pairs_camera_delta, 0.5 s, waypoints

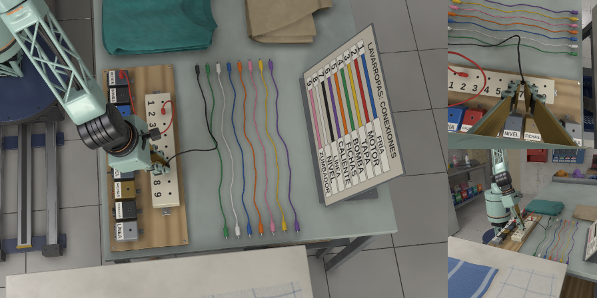R -172 45 1679, 30 28 91, 11 94 -33, 11. Base. Camera 1686, 4 -34 -94

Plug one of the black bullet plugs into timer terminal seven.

position x=-2 y=+5 z=+15 rotation rx=-0.1 ry=+0.1 rz=+0.1 grip=-10 | base forward=+0 left=+0 turn_left=+0.0
